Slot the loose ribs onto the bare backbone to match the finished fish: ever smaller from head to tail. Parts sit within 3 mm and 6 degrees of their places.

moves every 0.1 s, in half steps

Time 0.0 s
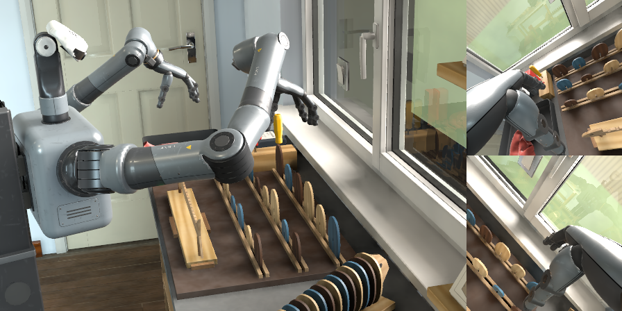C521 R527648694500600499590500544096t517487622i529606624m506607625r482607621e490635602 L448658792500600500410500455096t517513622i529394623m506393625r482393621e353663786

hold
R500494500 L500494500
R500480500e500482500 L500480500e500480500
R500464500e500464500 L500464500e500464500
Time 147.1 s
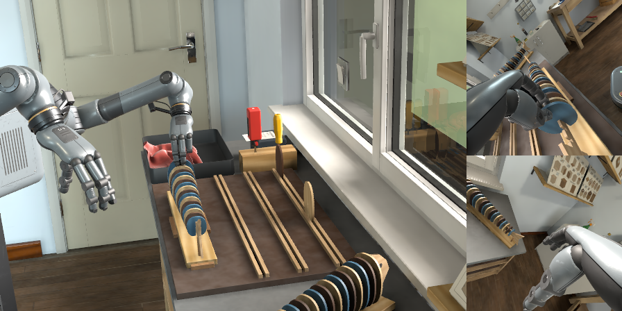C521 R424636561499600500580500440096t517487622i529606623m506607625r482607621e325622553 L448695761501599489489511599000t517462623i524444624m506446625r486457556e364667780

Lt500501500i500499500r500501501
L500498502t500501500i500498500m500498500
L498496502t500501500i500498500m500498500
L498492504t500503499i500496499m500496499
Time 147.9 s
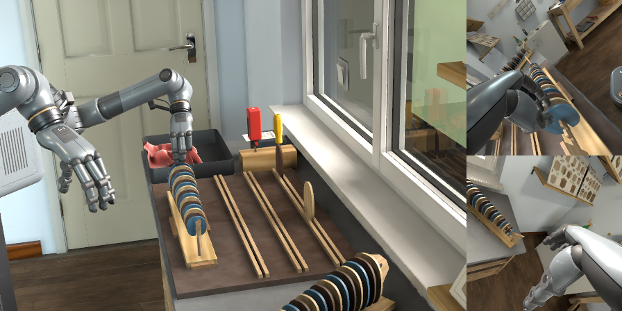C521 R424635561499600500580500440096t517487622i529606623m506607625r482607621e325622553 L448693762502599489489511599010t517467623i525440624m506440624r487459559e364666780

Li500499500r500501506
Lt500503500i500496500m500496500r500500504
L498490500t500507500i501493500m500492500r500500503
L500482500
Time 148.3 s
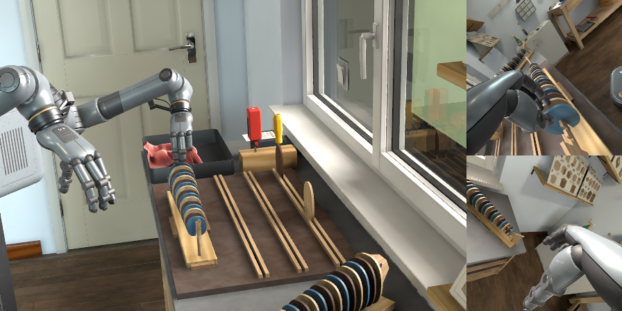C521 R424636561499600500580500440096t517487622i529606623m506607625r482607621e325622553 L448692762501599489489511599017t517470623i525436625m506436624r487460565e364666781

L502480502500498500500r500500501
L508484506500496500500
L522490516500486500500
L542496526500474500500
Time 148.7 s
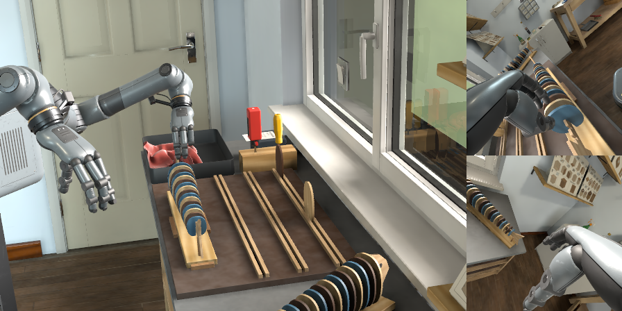C521 R424636561499600500580500440096t517487622i529606623m506607625r482607621e325622553 L451689764502599489483511598025t517474623i525432625m506432624r487460566e365665781

L562500540500462500500e524490504
L580500549500452500500
L588500557502448500500
L592500559502444500500
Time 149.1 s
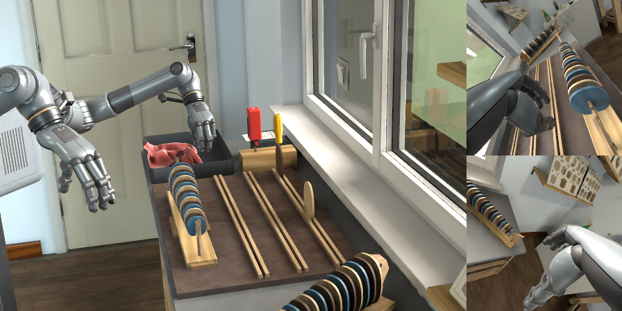C521 R424635561500600500580500440096t517487622i529606623m506607625r482607621e325622552 L467689774505599490452511587026t517474623i525432625m506432624r487460566e373663782

L594500559502442498500
L594500557502444498500
L594500559504444498500e544480500
L594500559504442498500e546476500
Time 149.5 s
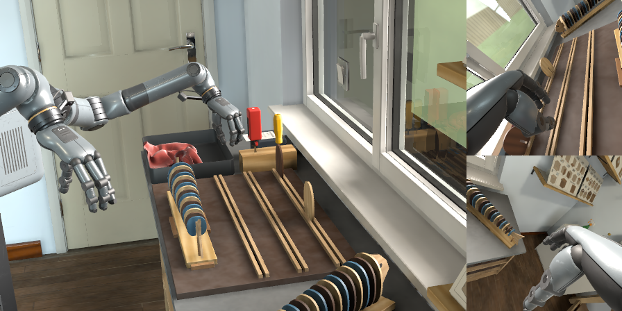C521 R424636561499600500580500440096t517487622i529606623m506607625r482607621e325622552 L487689788508599494421510560026t517474623i525432625m506432624r487460566e383660781

L594500559504442498500
L594502557502442500500
L594510557502442500500
L594520557504444498500
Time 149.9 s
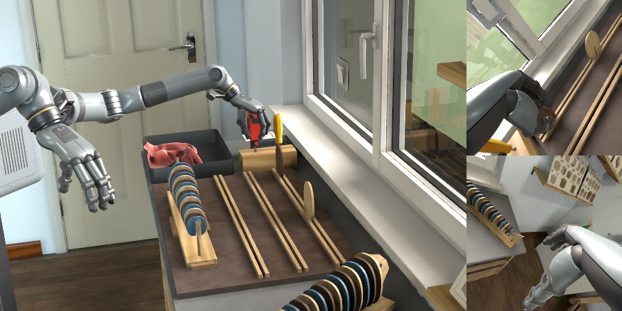C521 R424635561500600500580500440096t517487622i529606623m506607625r482607621e325622553 L505689799509600498404509526026t517474623i525432625m506432624r487460566e398654779

L586536553504448498500
L574544546504456498500
L552538534504468498500
L532524520504480498500
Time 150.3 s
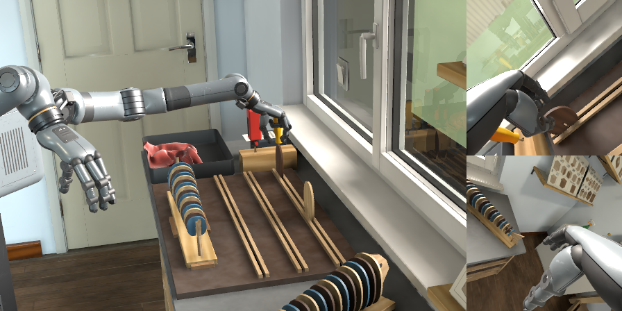C521 R424636561499600500580500440096t517487622i529606623m506607625r482607621e325622553 L523698811509600504401510490026t517474623i525432625m506432624r487460566e415652769

L516512510
L504502502502498498500
L500500500
hold
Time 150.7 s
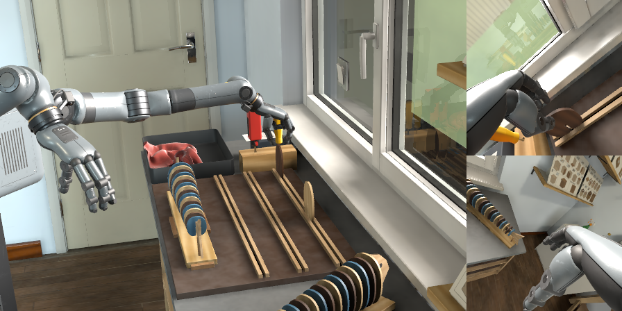C521 R424635561499600500580500440096t517487622i529606623m506607625r482607621e325622553 L525699812510599505402511486026t517474623i525432625m506432624r487460566e417652767

hold
L498510502t500497500i500504500m500502500
L498520502t500495500i499506500m500505500
L498524500
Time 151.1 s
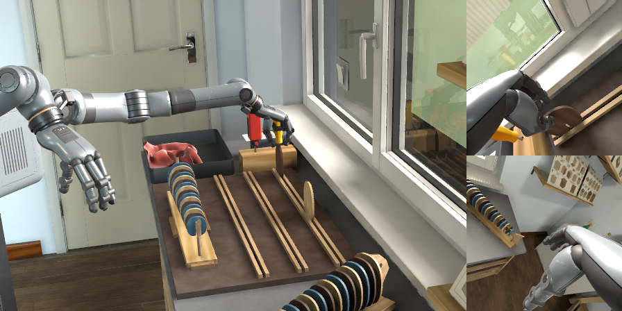C521 R424636561499600500580500440096t517487622i529606623m506607625r482607621e325622553 L525702812510599505402511486021t517472623i525435625m506434624r487460566e418653766

L500522500t500496500i499506500m500505500
L500514500t500496500i499506500m500505500
Lt500496500i499506500m500505500
Lt500496500i499507499m500505500
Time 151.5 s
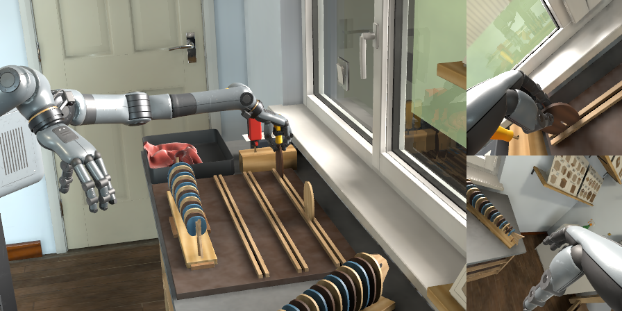C521 R424636561499600500580500440096t517487622i529606623m506607625r482607621e325622553 L525705812510599505402511486009t517467623i524442625m506440625r487460566e418654765

Lt500496500i499507499m500505500
Lt500496500m500505500
L500498500t500501500i500501500m500505500
L500486500t500498499i500502499m500500499
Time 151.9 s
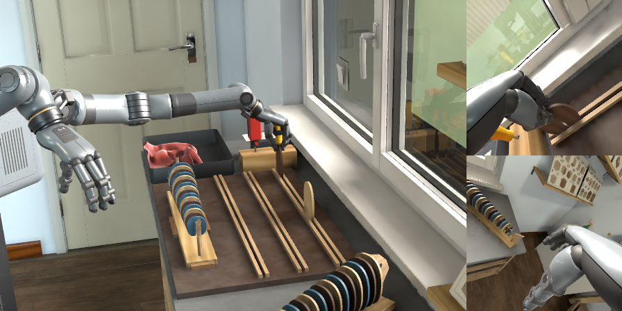C521 R424636561499600500580500440096t517487622i529606623m506607625r482607621e325622553 L525705812510599505402511486003t517466624i524446625m506446625r487460566e418654766

L498470500t502484494i499509496m500505496r500500499
L496442500t504469487i499516493m500511493r500500497
L490416496500504500500t506461480i498520490m500517490
L474402486500514500500t506463481m500516491r500500497
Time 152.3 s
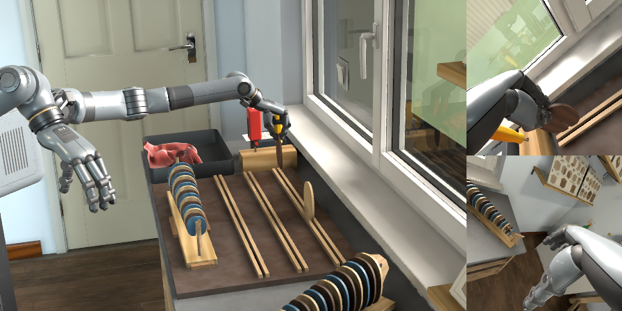C521 R424636561499600500580500440096t517487622i529606623m506607625r482607621e325622553 L524693812510599505401511487000t516463623i524447625m506446623r487460564e415650769

L456404476498526500500i498521490r500500497
L434416462498538500500t506465481r500500497
L416432453498548500500r500500497
L406458449498554500500e426516532
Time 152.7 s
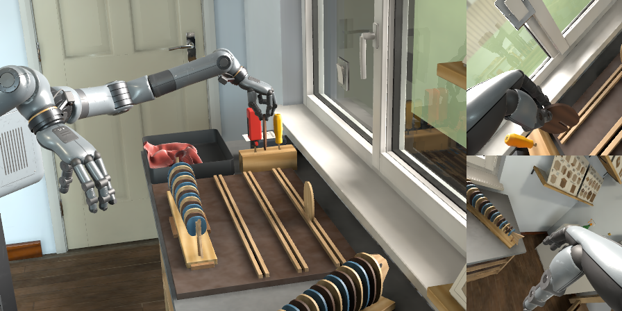C521 R424636561499600500580500440096t517487622i529606623m506607625r482607621e325622553 L511675804511599502401511513000t516462623i524447625m506446623r487460561e401649778

L404482447498556500500r500499497e432526522
L404496447498556500500
L404500447498556500500
L406502447498556502500r500499499
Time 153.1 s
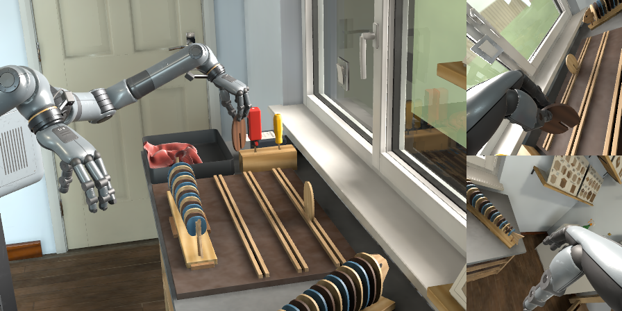C521 R424636561499600500580500440096t517487622i529606623m506607625r482607621e325622553 L490672792512599497415512551000t516462623i524447625m506446623r487459558e386656782

L406502447498558502500
L404500445496558502500e458520500
L404502445496556502500r500499499e460518500
L406502445496556502500e462516498
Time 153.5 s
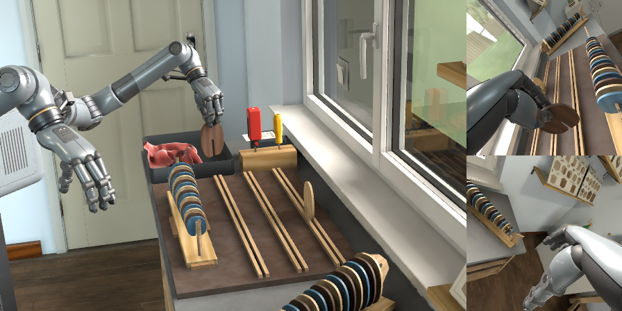C521 R424636561499600500580500440096t517487622i529606623m506607625r482607621e325622553 L470672780509599493443511582000t516462623i524447625m506446623r487458557e377661782

L408504447498556500500
L416512451498550500500e464512496
L430520458496544502500e460494504
L450522470496532502500e468490504
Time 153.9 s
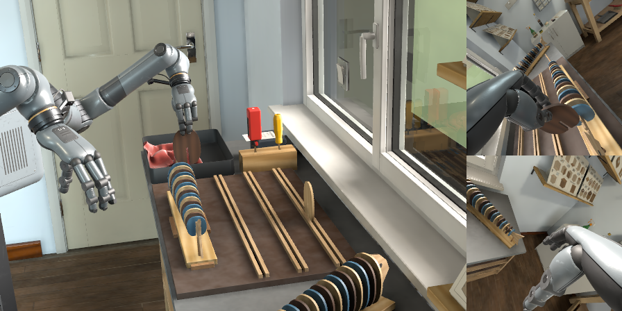C521 R424636561499600500580500440096t517487622i529606623m506607625r482607621e325622553 L451674769506599489477512597000t516462623i524447625m506446623r486457557e368663782

L470518482498518502500
L486510492498508502500
hold
hold
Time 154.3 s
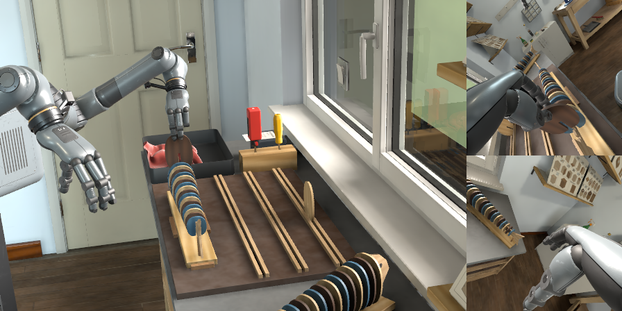C521 R424636561499600500580500440096t517487622i529606623m506607625r482607621e325622552 L447676767504599488485512598000t516462623i524447625m506446623r486457557e365663782

hold
L500504498498494502500
L500510498496488504500
L500520498496492504500
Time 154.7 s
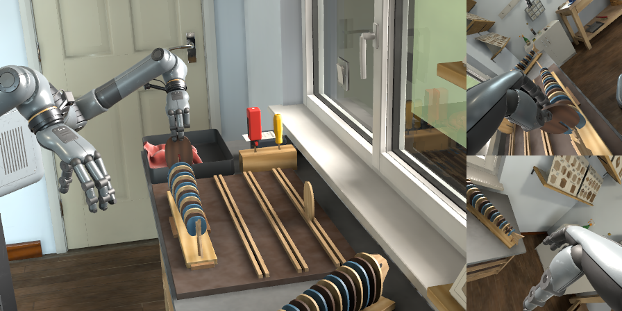C521 R424636561499600500580500440096t517487622i529606623m506607625r482607621e325622552 L447678766503599487480514597000t516462623i524447625m506446623r486457557e364663782

L500532500
L500546500t507465482i498522489
L500554500
L500550500
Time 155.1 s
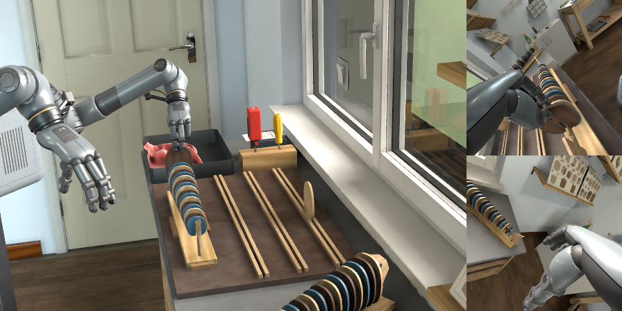C521 R424636561499600500580500440096t517487622i529606623m506607625r482607621e325622552 L447687766502599486479514597000t516462623i524447625m506446623r486457557e363667780

L500542498
L500528498
L500516500
hold
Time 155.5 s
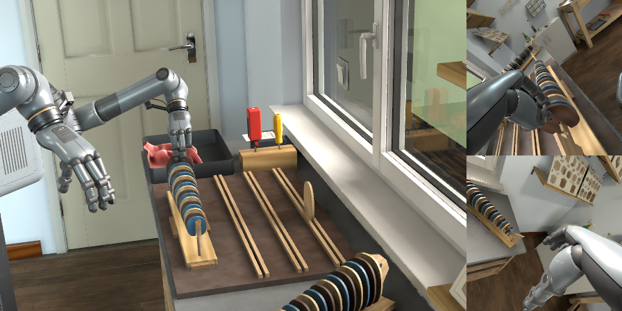C521 R424635561500600500580500440096t517487622i529606623m506607625r482607621e325622552 L447693766502599486480514597000t516462623i524447625m506446623r486457557e362669779

hold
L502510502
hold
hold
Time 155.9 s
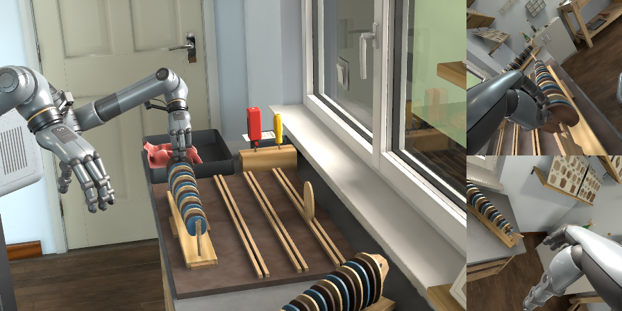C521 R424636561500600500580500440096t517487622i529606623m506607625r482607621e325622552 L447693766503599486480514597000t516462623i524447625m506446623r486457557e362669779

L500502500
L502492500
L502472502
L498450502e504478512
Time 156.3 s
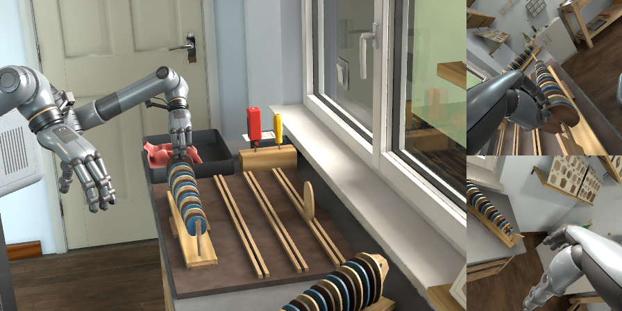C521 R424636561499600500580500440096t517487622i529606623m506607625r482607621e325622552 L448690766502599486479514597000t516462623i524447625m506446623r486457557e362668779

L496442500
L498444498
L500458500
L500472502
